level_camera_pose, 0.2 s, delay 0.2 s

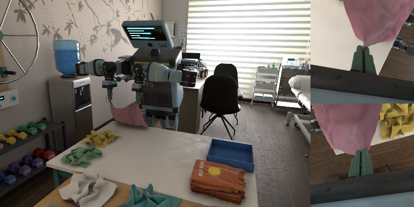R -298 396 1455, 0 99 -10, -37 -9 -92, 2. L -104 397 1377, -6 99 -8, 35 10 93, 2. Base. Camera 1420, 0 28 96, 100 -2 0
R425599614500599490463491408002 L474599594494599492535510593002 B500500500

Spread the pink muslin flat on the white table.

R433584609497599486465486408000 L485584590494599488535514593000
